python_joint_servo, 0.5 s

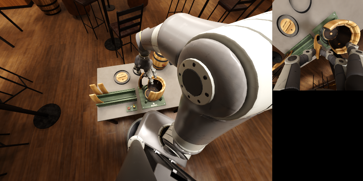R joints -75 14 -32 115 -8 63 114, 369 334 346, 0 0 -100, -3 -100 0, 9, tips 0 -17 175, 30 99 175, 0 16 177, -30 99 175. Torso joints 831. Base. Camera -6 185 918, 37 20 -91, 47 -88 0
arm.servo_j([-1.317, 0.237, -0.552, 2.012, -0.141, 1.095, 1.989])
arm.gripper.move(0.009)
arm.move_thumb(0.000, -0.017, 0.175)
arm.move_index(0.030, 0.099, 0.175)
arm.move_middle(0.000, 0.016, 0.177)
arm.move_ring(-0.030, 0.099, 0.175)
torso.move(0.831)
base.move(0.000, 0.000, 0.000)

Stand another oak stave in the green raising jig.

arm.servo_j([-1.274, 0.254, -0.632, 2.005, -0.118, 1.097, 2.203])
arm.gripper.move(0.000)
arm.move_thumb(0.000, -0.003, 0.169)
arm.move_middle(0.000, -0.006, 0.167)
